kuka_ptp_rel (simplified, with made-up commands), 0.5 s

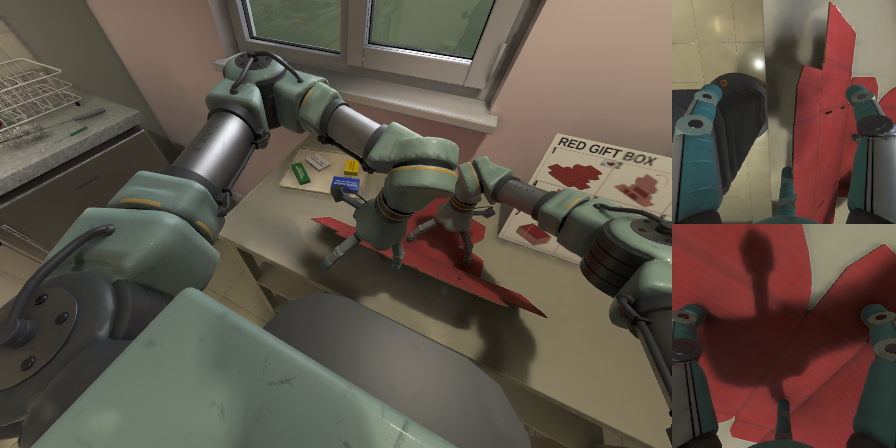R joints 82 8 -105 58 -114 85 26, 594 -52 7, 0 0 -100, -100 0 0, 142, tips 0 -94 140, 81 47 140, -81 46 139. L joints 96 22 -95 127 -127 124 91, 352 115 173, 0 27 -96, 87 48 14, 142, tips 0 82 147, 71 -41 147, -75 -37 146. Torso joints 368. Base. Head 27 52. Camera 90 35 596, 55 29 -79, 46 -89 0

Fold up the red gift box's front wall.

R: PTP_REL {A1 0.02, A2 0.04, A3 -0.01, A4 0.14, A5 -0.03, A6 -0.01, A7 0.11}
R: SET_thumb({thumb_x 0.0, thumb_y 0.2, thumb_z 1.0})
R: SET_index({index_x -0.1, index_y -0.1, index_z 1.0})
L: PTP_REL {A1 -6.15, A2 -2.54, A3 -4.65, A4 6.00, A5 -6.56, A6 -1.54, A7 6.51}
L: SET_middle({middle_x 3.9, middle_y -4.8, middle_z 0.1})
